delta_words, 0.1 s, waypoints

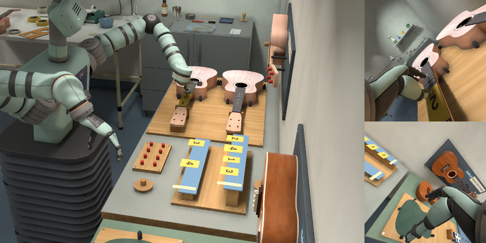R -205 647 982, 0 100 0, 90 0 -45, 81, tips 13 -10 103, 18 89 104, 3 90 105. L 36 849 1798, 3 98 21, -8 22 -97, 12, tips 12 -36 103, 17 -84 106, 5 -37 58. Base. Camera 934, 1 49 87, 100 -2 0

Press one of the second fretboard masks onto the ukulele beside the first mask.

R right 1 away 1 tipaway 0 L right 10 down 5 near 5 tipaway 0 open 2t501503501i500500500m500500501 B500500500
